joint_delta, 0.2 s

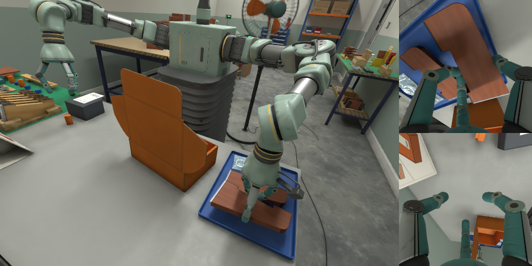R joints 111 47 -108 92 -101 87 53, 568 -258 198, 18 18 -97, -81 59 -4, 73, tips 0 -45 147, 38 22 147, -38 22 147. L joints 104 53 -125 71 -98 84 -8, 546 466 63, 0 0 -100, 100 6 0, 43, tips 0 62 146, 13 -9 143, 1 -10 144. Torso joints 257. Base. Camera 917 475 476, -75 -37 -55, -49 87 8

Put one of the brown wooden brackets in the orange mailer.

R500501500501500500501501t500500500i500500500m500500500 L554529492599471523545485t500472498i493512493m508523488 B500500500
